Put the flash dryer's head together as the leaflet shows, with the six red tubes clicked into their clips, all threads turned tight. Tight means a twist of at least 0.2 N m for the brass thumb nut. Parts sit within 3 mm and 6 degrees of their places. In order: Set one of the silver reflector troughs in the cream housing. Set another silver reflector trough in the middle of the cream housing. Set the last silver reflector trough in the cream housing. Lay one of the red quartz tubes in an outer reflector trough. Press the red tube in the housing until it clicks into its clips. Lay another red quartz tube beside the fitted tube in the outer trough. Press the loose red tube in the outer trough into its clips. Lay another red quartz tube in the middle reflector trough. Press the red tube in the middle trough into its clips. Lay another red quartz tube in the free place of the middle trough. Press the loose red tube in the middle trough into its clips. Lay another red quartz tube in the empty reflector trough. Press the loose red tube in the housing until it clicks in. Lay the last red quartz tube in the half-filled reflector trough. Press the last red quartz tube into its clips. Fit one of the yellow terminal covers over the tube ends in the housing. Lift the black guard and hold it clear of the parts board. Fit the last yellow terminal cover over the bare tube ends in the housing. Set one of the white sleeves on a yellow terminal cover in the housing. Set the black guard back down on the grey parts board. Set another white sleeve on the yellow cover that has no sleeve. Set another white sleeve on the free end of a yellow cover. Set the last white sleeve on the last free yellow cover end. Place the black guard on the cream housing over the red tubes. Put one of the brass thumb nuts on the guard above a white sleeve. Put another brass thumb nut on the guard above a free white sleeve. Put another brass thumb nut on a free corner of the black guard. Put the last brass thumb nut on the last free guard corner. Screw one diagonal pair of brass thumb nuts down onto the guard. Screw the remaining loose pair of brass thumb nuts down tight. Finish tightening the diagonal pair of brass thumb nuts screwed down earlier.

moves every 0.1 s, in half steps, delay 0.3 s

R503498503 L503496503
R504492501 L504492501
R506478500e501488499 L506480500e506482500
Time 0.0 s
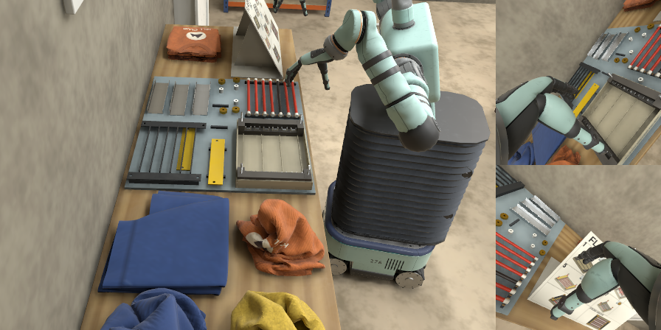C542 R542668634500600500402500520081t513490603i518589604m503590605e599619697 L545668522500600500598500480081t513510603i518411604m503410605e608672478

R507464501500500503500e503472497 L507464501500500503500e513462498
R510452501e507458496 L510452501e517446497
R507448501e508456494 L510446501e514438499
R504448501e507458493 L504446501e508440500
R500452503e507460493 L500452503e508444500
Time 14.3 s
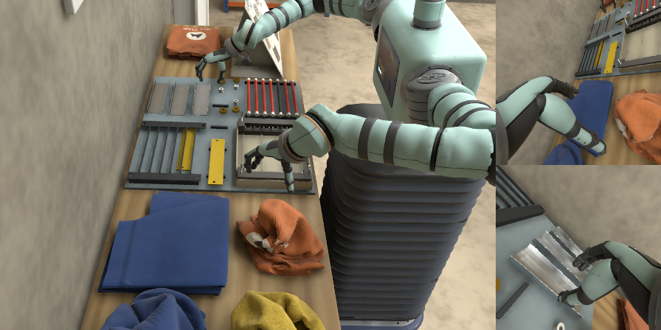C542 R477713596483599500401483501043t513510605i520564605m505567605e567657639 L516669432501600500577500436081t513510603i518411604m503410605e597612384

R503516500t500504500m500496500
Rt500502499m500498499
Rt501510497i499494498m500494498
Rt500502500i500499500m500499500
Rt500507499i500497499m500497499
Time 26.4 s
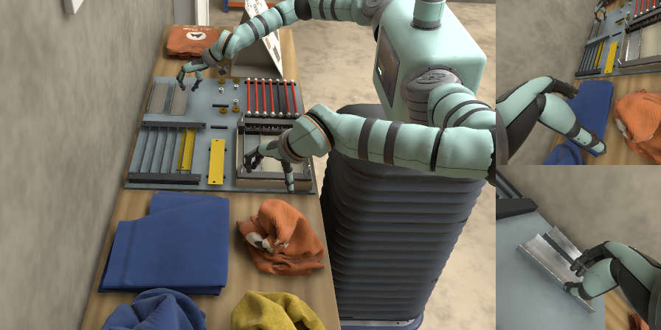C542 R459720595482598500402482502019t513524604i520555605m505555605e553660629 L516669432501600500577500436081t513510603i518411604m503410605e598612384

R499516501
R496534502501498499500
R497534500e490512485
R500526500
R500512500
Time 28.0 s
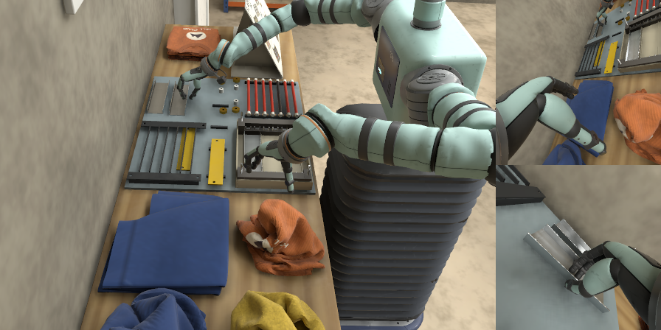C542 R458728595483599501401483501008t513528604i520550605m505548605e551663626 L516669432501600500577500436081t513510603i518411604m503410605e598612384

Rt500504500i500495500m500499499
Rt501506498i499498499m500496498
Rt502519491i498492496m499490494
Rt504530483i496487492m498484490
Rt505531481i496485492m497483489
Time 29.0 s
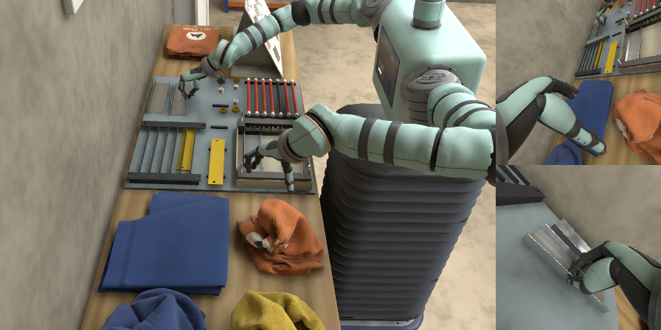C542 R458728595483599501401483501000t513535603i521543604m506543605e551663626 L516669432501600500577500436081t513510603i518411604m503410605e598612384

hold
hold
hold
R501496501
hold
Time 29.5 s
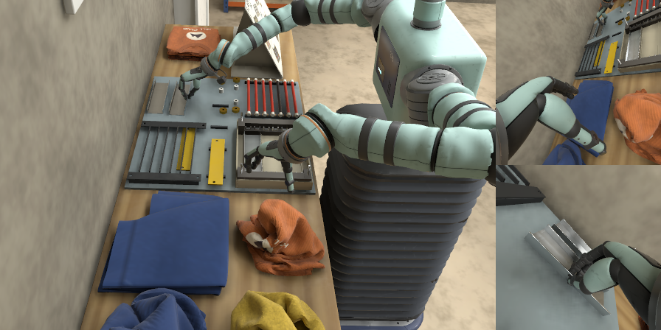C542 R458728595483599501401483501000t513535603i520543604m505543605e551663626 L516669432501600500577500436081t513510603i518411604m503410605e598612384

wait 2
R503464500
R504432498
R515416487
R530416473
R551438454499500499500
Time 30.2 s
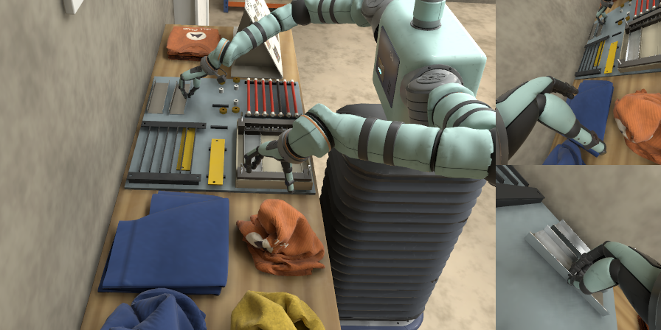C542 R458725595483598501402483501000t513535603i520543605m505543605e551661627 L516669432501600500577500436081t513510603i518411604m503410605e598612384

R567468437498500496500
R573484431e504496504
R574490429498498496500
R575494428498498496500
R577496427501500496500
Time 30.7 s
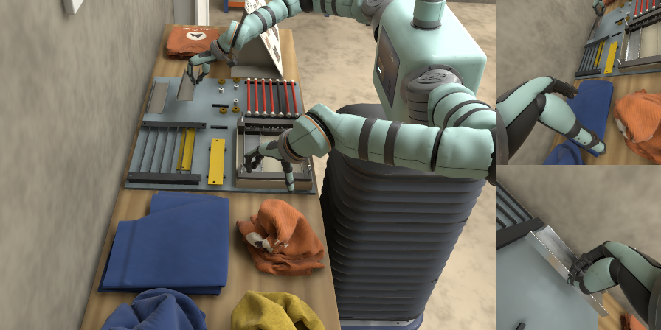C542 R468708585484599500401484501000t513535603i520543605m505543605e555654632 L517669432501600500577500436081t513510603i518411604m503410605e598612384

R577494427501500496500
R577494427498500496500
R577496429498500496500
R577496429e473526467
R575494428500500497500
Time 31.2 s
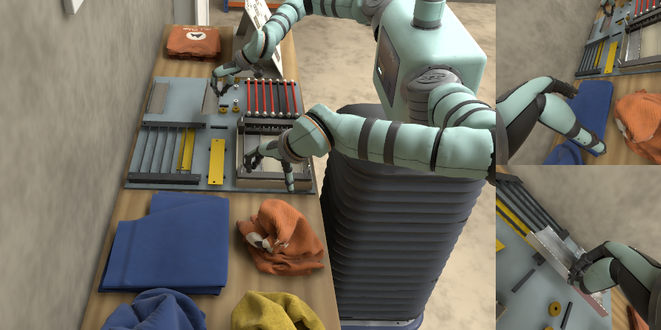C542 R488707566486599501401486501000t513535603i520543605m505543605e554657631 L516669432501600500577500436081t513510603i518411604m503410605e597612384

R575494428500500494500
R575492428
R574494429500498497500
R575494431500498497500
R574498432500500497500e476540417
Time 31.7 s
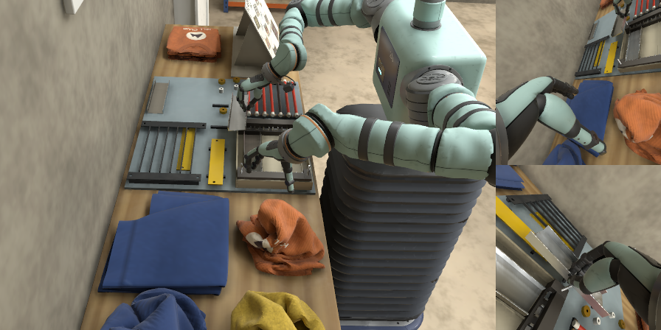C542 R509706546490599500401490501000t513535603i520543605m505543605e547665620 L516669431501600500577500436081t513510603i518411604m503410605e597612384

R566520438500500497500
R553542451500500497500
R533550473
R512546492
R504528501
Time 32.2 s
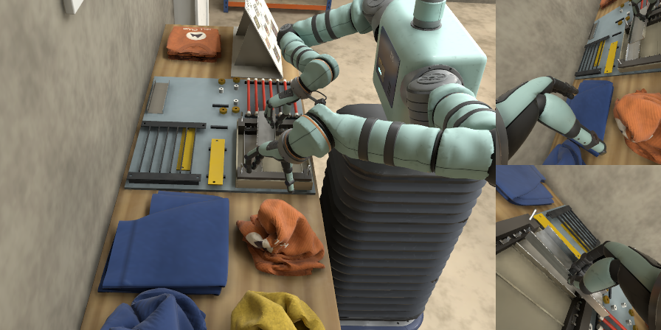C542 R528707527492600500400492500000t513535603i520543605m505543605e541677600 L516669431501600500577500436081t513510603i518411604m503410605e597612384

hold
hold
Rt504530482m498481487
R501498501
R500506503502494504500
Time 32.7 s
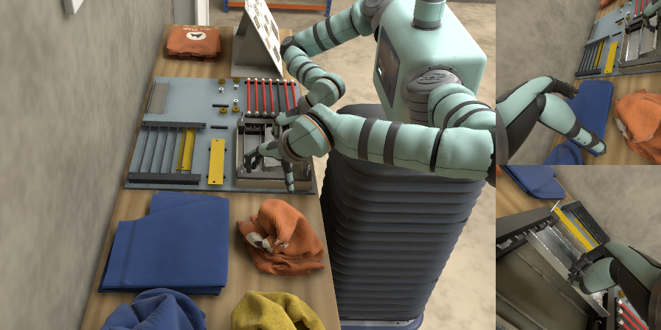C542 R532717523493600500400493500000t513535603i520543605m505543605e544683596 L516669431501600500576500436081t513510603i518411604m503410605e597612384

R500514503503490506500
R501520501
R501524501
R501522501e496496502
R501518501500498500500
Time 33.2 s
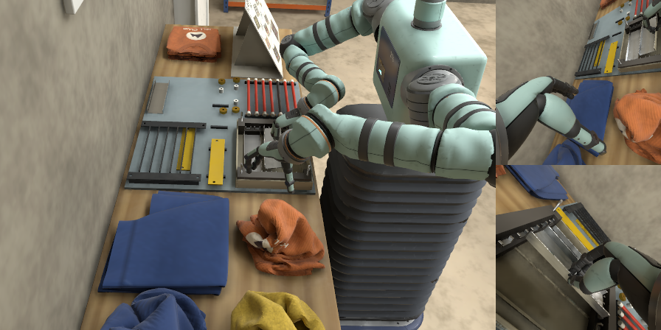C542 R532719523491600501400491496000t513535603i520543605m505542605e543682597 L516669431501600500577500436081t513510603i518411604m503410605e597612384

R499508501
R494502503500500503500
R497502503499500510500
R503504503499500516500
R503504503501500514500
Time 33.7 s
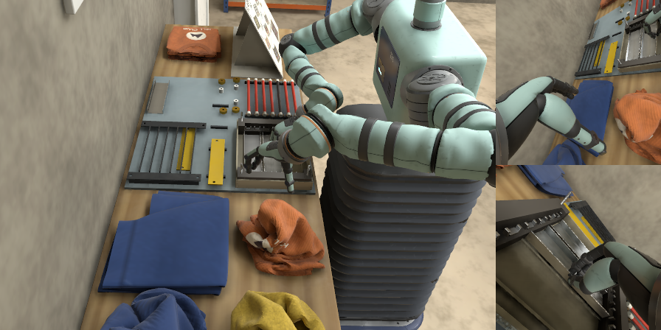C542 R532725523491600501401491495000t513535603i520543605m505542605e543681597 L516669431501600500577500436081t513510603i518411604m503410605e597612384

R503500503500502508500
R501498501499502504500
R501498501500500503500
hold
hold
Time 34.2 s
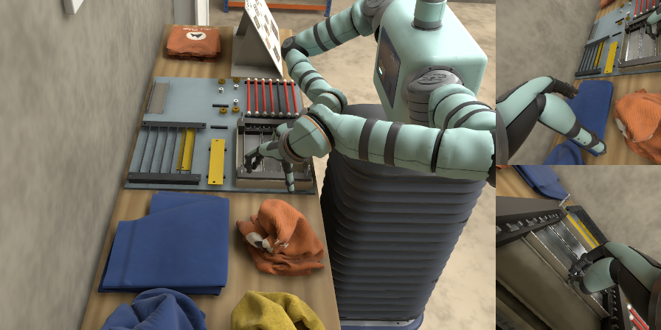C542 R532726524481598501402481495000t513534603i520543604m505542605e545684597 L517669431501600500577500436081t513510603i518411604m503410605e597612384

Rt501517493i498493497m499490494
Rt500501500i500499500m500499500
Rt500499500i500501500m500501500
Rt500499500i500502500m499502500
Rt500499499i500502499m500502499
